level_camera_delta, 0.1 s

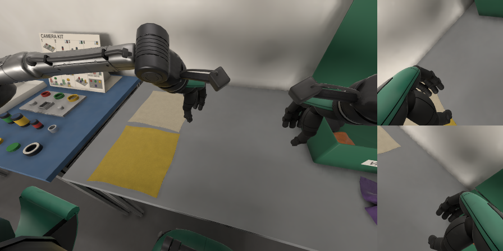R 240 281 224, 0 100 0, 18 0 98, 41, tips 15 19 124, 21 75 126, 4 75 125, -13 76 122, -28 77 109. L 4 281 308, 0 100 0, -47 0 -88, 42, tips 15 -19 124, 21 -75 125, 4 -75 125, -13 -76 122, -28 -78 109. Base. Head 19 40. Camera 481, -3 74 67, 100 5 0

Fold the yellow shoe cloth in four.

R500500500500500500501t500500500i500500500m500499500r500500500l500500500 L500500500500500500499t500500500i500500500m500500500r500500500l500500500 B487549507
